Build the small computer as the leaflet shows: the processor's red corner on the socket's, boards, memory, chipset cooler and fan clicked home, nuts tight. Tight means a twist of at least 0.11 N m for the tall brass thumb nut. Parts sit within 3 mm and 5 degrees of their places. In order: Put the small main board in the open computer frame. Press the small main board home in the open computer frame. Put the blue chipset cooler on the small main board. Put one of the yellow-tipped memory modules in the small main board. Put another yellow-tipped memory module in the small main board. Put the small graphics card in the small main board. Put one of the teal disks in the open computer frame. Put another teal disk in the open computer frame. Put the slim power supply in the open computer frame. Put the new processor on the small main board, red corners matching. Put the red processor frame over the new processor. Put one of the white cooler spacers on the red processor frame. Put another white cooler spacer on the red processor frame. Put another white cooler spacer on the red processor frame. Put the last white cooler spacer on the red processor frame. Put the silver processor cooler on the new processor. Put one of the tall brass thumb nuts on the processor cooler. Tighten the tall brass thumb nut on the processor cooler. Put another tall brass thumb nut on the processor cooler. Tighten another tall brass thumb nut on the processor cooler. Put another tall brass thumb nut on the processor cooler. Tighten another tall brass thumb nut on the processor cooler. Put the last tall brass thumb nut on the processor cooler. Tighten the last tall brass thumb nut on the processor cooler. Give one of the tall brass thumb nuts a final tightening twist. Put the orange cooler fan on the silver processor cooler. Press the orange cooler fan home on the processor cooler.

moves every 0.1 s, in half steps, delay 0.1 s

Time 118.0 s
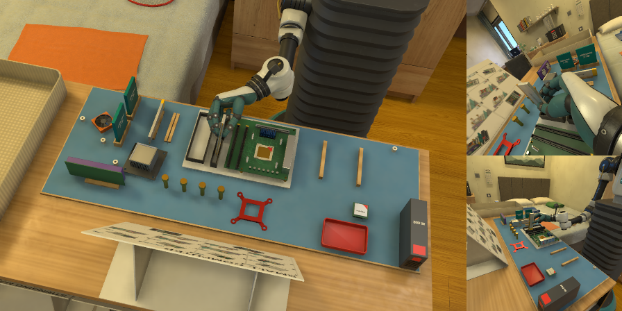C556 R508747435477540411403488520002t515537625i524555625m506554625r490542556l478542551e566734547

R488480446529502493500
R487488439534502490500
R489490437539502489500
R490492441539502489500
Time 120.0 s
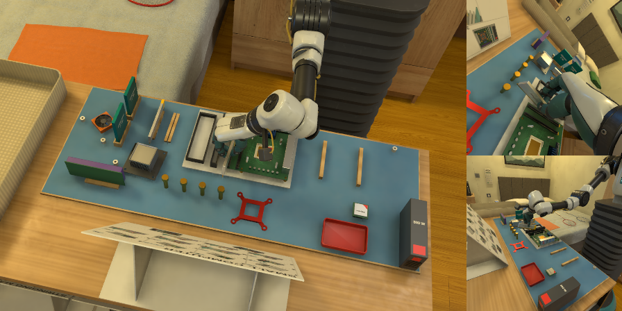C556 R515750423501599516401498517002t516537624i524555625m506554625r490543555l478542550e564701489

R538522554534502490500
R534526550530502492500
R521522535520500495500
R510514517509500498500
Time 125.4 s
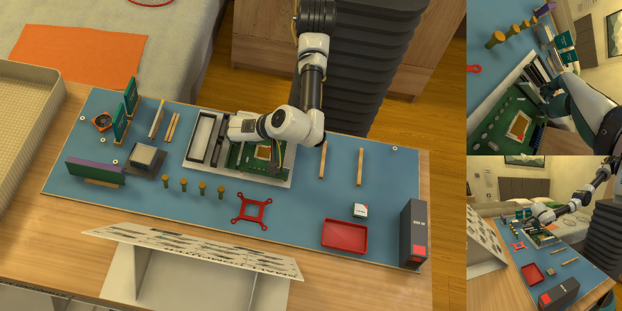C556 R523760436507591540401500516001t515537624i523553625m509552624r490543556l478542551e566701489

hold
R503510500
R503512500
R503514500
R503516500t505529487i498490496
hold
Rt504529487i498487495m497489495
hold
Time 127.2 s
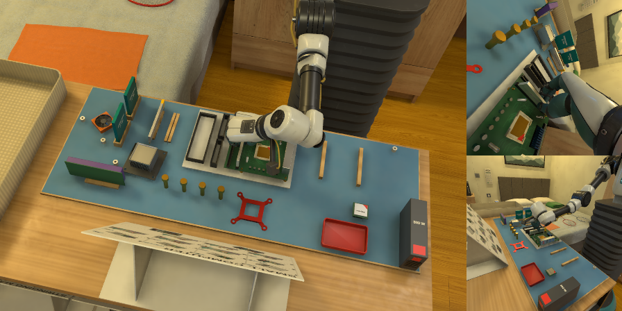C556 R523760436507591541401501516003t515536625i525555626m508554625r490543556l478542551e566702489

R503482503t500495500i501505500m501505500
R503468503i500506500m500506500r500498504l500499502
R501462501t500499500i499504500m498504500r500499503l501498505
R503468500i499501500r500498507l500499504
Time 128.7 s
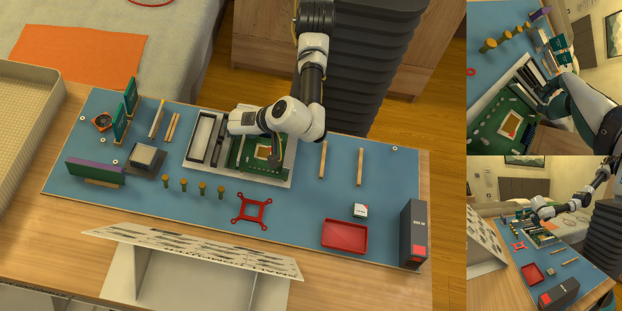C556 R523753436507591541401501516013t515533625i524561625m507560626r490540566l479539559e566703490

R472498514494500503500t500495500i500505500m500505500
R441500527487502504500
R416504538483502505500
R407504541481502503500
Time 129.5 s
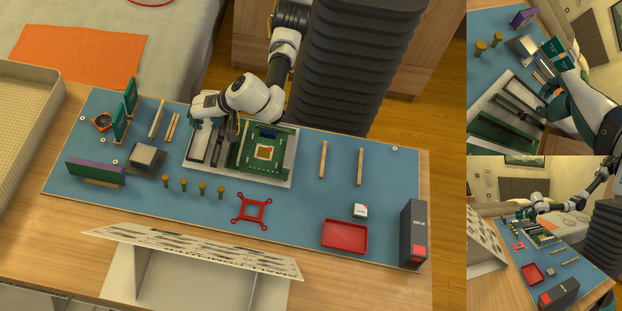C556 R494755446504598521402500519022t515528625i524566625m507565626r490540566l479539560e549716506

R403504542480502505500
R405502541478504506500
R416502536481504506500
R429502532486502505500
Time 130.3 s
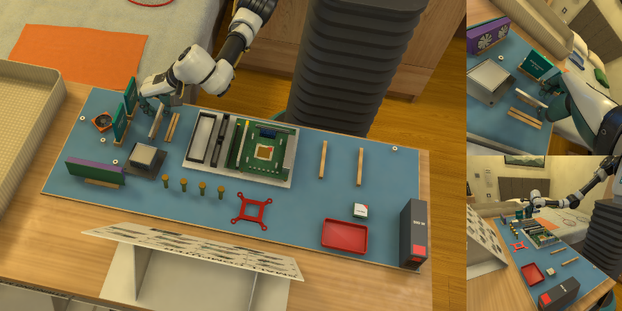C556 R465757457500600501402500521022t515528625i524566625m507565626r490540566l479539560e531717521

hold
R503496500500500500500
hold
hold
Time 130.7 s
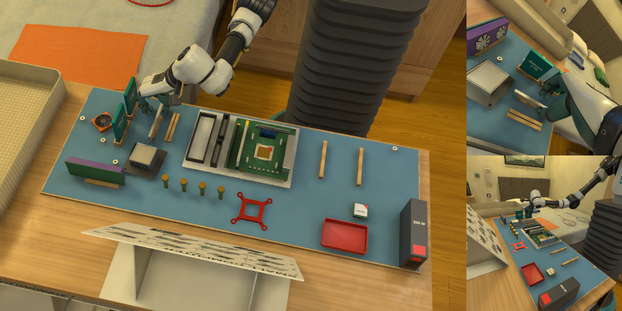C556 R465757457500600500402500522022t515528625i524566625m507565626r490540566l479539560e532717521

R503496503
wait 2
R504518502501498507500
R504538502502496514500
R504538502502496511500
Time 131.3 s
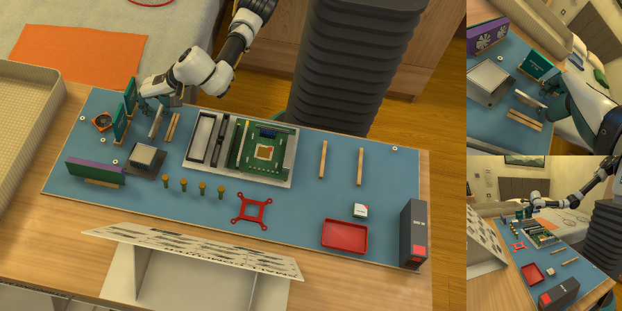C556 R465762457495600501402495520022t515528625i524566625m507565626r490540566l479539560e534719521

R501516501501498507500
R501504501
hold
hold
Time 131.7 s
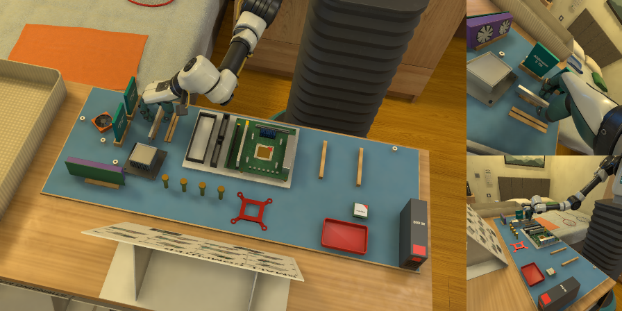C556 R465764457492600502402492519022t515528625i524566625m507565626r490540566l479539560e535719521

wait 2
Rt500507500i500495500m500494500
hold
Rt500507500i500494500m499494500
Rt500506500i500494500m499494500
Rt500505500i500494500m500494500
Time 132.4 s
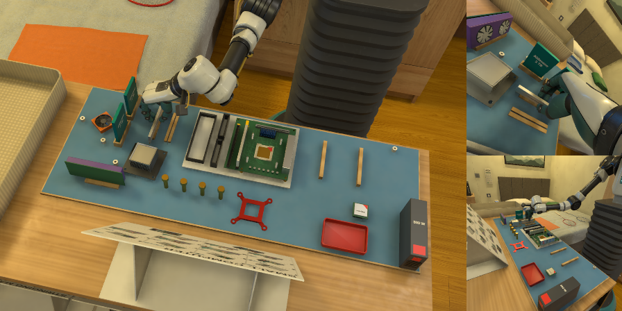C556 R465764457492600502402492519009t515535625i524560626m506559626r490540566l479539560e535719521

Rt500505500i500494500m500494500
Rt500501499i500495500m500499499
Rt500507498i499497499m500497498r500500499
Rt501512496i498496498m500495497r500500497l500500498
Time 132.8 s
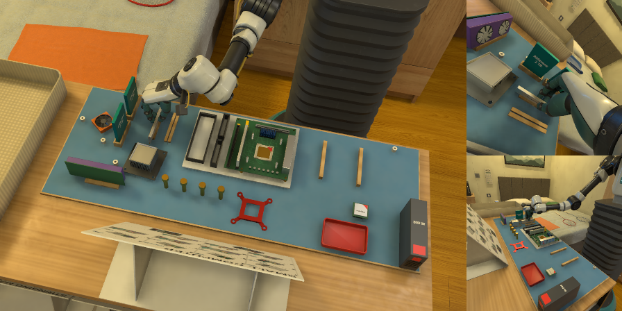C556 R465764457492600502402492519004t515536625i525555627m506556626r490540566l479539560e535719521

Rt501515495i498495497m500494497
R503492503r500500497l501500497
R503480503m499493497r500500497
R501476501t501512496l501501497
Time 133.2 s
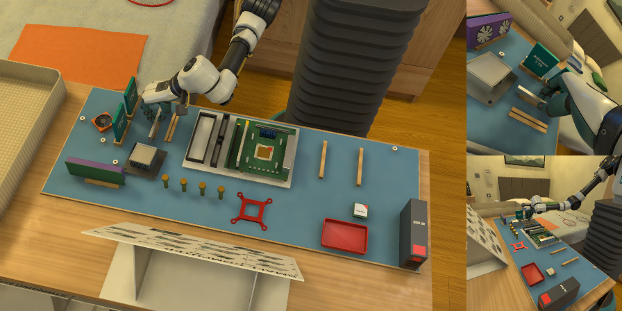C556 R465764457492600502402492519003t515538625i524556626m507556626r490540563l479539557e534719522

R503482500r500500497
hold
Rr500500497l500500498
hold
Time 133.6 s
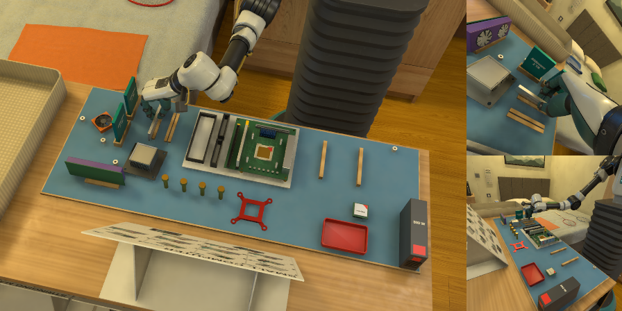C556 R465761457492600502402492519003t515538625i524556626m506556626r491540559l479540554e534719522

R506494500
R519486494r499501498l500501498
R537476488
R562472479499498499500
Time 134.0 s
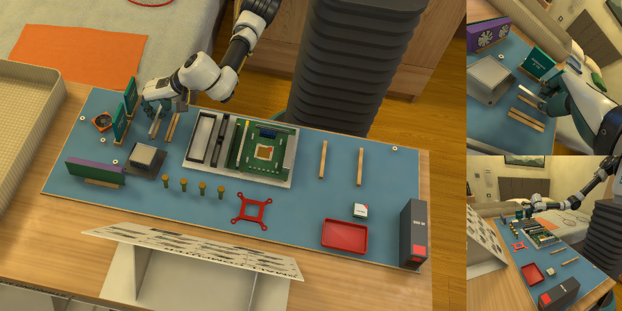C556 R467760456493600502402492519003t515538625i524556626m506556626r490541557l479540552e536720521

R582474471497498497500r500502499l500501499
R595478465496498496500
R602480461497498494500
R605484461499498496500
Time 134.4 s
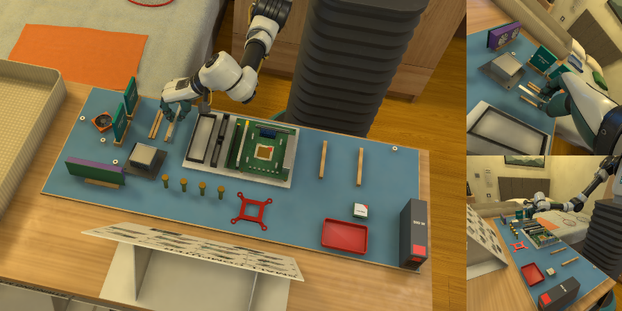C556 R484756450495600499402495518003t515538625i524556626m506556626r490543556l478542551e547722517

R607488460499498496500
R605490461496498496500
R601494462496498496500
R588500469499498496500
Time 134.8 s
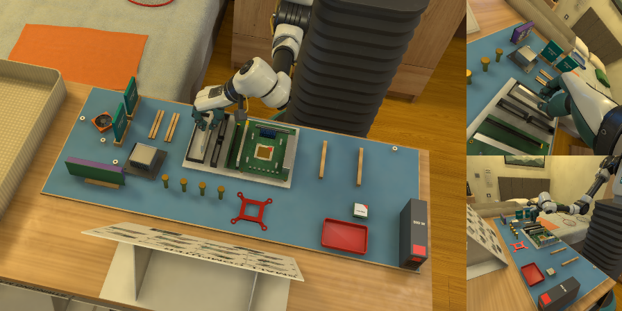C556 R505754442498600498401498517003t515538625i524556626m506556626r490543556l478542551e562722512

R568504476499498496500
R539506486
R519506494
hold
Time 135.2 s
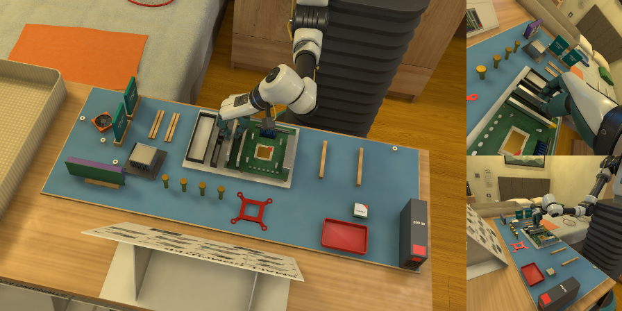C556 R517755437500600497401500516003t515538625i524556626m506556626r490543556l478542551e568721510

hold
hold
hold
hold
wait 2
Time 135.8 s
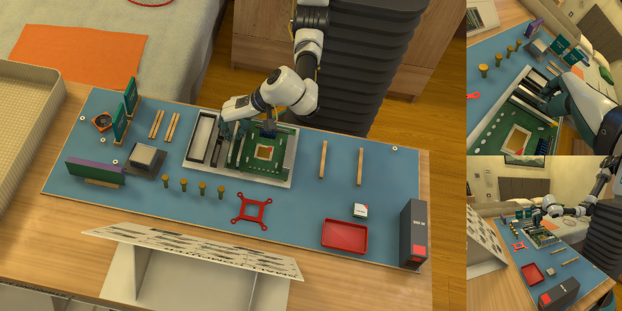C556 R517756437500600497401501516003t515538625i524556626m506556626r490543556l478542551e568721510

R503498503
R503502503
R503504503
R503506503
R503506503
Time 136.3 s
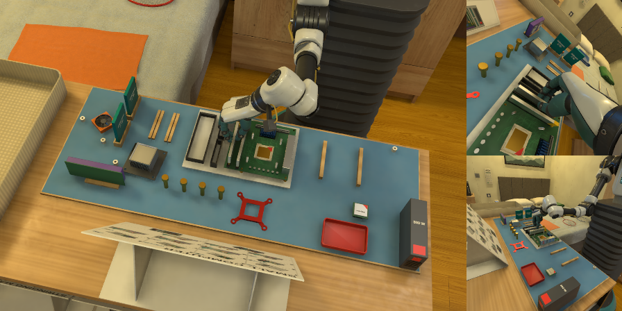C556 R517757438500600497401501516002t515538625i524556626m506556626r490543556l478542551e568722510

R501506501
R501506501
R501506501
R504496502
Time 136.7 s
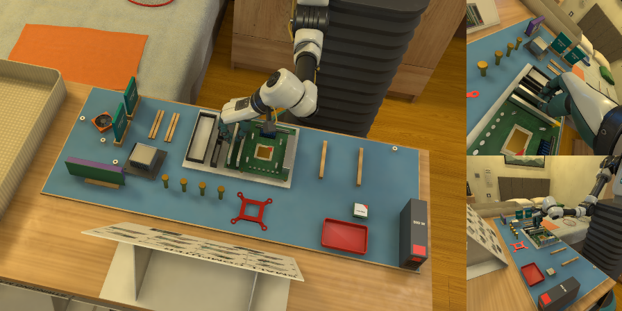C556 R517758438500600497401500516002t515538625i524556626m506555626r490543556l478542551e568722510

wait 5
Rt503519493i498491497m499491496l500500501
Rt504527488i497486495m499487493
R503498500t504528487i497486494m499486493
R501502501t504529487i497485494
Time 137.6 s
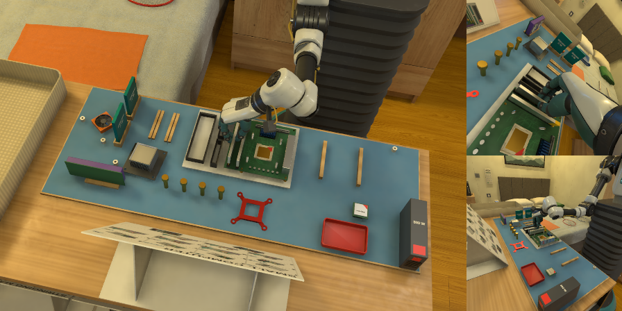C556 R517758438500600497401500516001t515539624i524556626m506555626r490543556l478542551e569722510

R501504501l500500499
R503508500i497486494m499486493
R503510500
R503514500
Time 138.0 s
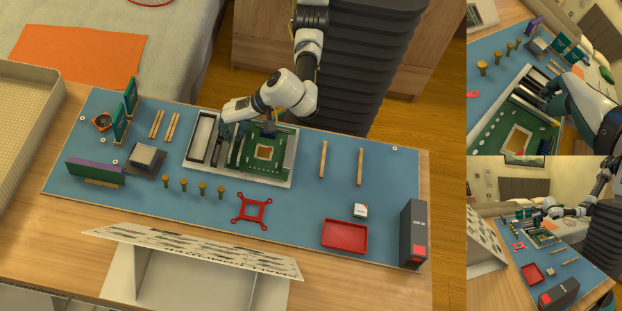C556 R517758438500600497401500516001t515539625i524555626m508555625r490543556l478542551e568722510

hold
R501514499
hold
hold
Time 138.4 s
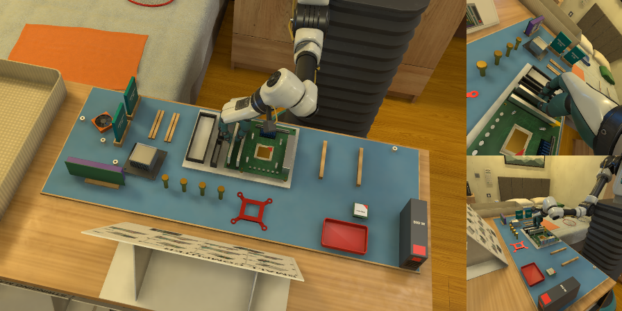C556 R517758438499600496401500516001t515539625i524555625m509554625r490543556l478542551e568722510

hold
R504516499
R504518499
R504520499
Rt505529486m497486492
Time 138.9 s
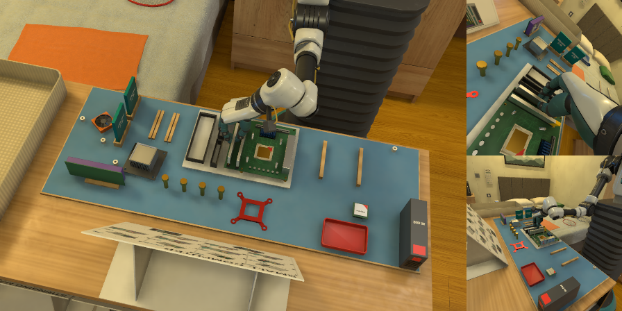C556 R517759438499600496401500516001t515539625i524555625m509555625r490543556l478542551e568722510

R503518500
hold
hold
R501506501t502517494i499493497m497491496
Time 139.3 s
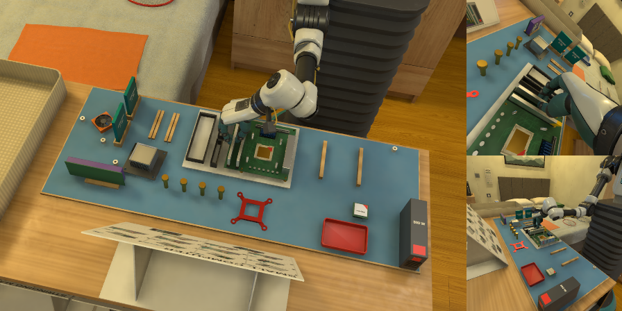C556 R517759438499600496401500516001t516539624i524555625m509554625r490543556l478542551e568722510

R500498500t500502500i500499500m500499500
R500498500t500498500i500502500m500502500
R501496501t500497500i500504500m501504500
R501484501t500496499i500505499m500506499r500499502l500499501
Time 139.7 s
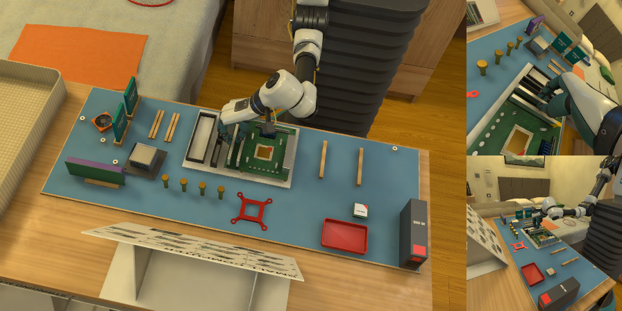C556 R517759438500600497401501516006t515536625i524557625m510557625r490543556l478542551e568722510

R503470503i500504500m499505500r500500504l501499503
R503464500i499502500m498502500r500499503l501498506
R504472502m498500500r500498506l500500504
R501480501t500501500m498499500r500498505l500500502
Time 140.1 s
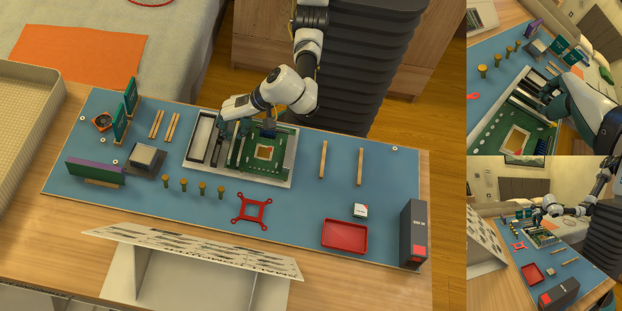C556 R517754438500600497401501516013t515533624i523561625m508561625r490541560l478540556e568721510

R501486501i500499500r500499505l500500502
Rr500500502
Rr500500502
Rl501500502
